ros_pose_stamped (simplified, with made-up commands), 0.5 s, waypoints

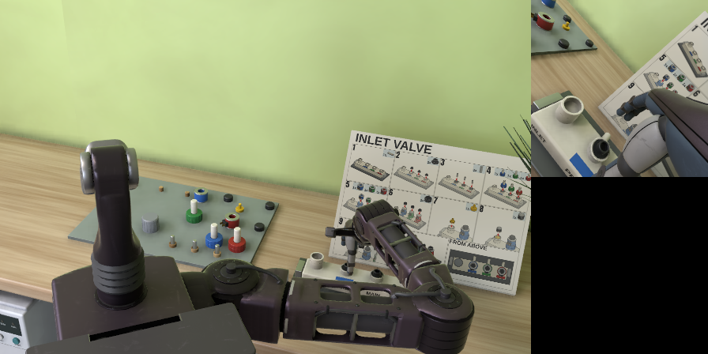R 297 -510 87, 8 1 -100, 92 -39 7, 76, tips 13 -6 104, 20 82 105, 5 84 105, -8 33 56, -18 33 50. Base. Camera -581 62 877, 79 -33 -51, -36 -93 5
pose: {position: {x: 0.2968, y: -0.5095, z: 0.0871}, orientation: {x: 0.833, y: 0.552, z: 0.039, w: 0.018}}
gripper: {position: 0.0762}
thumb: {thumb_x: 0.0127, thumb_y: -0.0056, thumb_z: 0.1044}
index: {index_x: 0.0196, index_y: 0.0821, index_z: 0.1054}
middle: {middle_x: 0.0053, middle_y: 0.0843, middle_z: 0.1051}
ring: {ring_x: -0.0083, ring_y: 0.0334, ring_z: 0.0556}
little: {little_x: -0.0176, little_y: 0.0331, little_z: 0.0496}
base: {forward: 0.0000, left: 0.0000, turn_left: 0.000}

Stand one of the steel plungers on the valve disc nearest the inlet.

pose: {position: {x: 0.3472, y: -0.4408, z: 0.1150}, orientation: {x: 0.798, y: 0.601, z: 0.032, w: 0.012}}
gripper: {position: 0.0326}
thumb: {thumb_x: 0.0127, thumb_y: 0.0185, thumb_z: 0.1045}
index: {index_x: 0.0196, index_y: 0.0586, index_z: 0.1055}
middle: {middle_x: 0.0052, middle_y: 0.0611, middle_z: 0.1052}
ring: {ring_x: -0.0083, ring_y: 0.0334, ring_z: 0.0555}
little: {little_x: -0.0174, little_y: 0.0330, little_z: 0.0497}
base: {forward: 0.0001, left: -0.0002, turn_left: 0.001}
